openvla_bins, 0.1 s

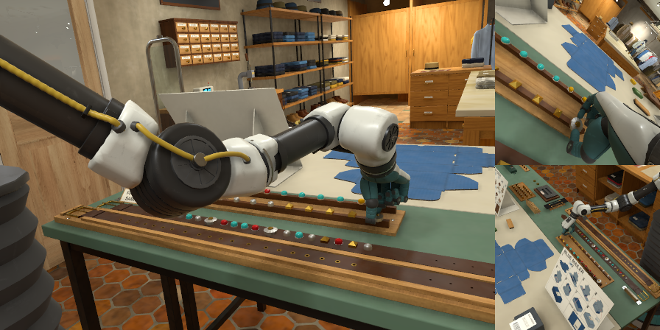R 251 104 732, 10 96 27, 51 -29 81, 12, tips 18 27 106, 18 65 108, 6 44 70, -10 40 62, -21 39 56. Base. Camera 343, -10 -96 -27

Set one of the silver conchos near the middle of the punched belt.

128 126 128 128 128 128 0 128 128 128 128 128 128 128 128 127 128 128 127 128 128 128 128 128 128
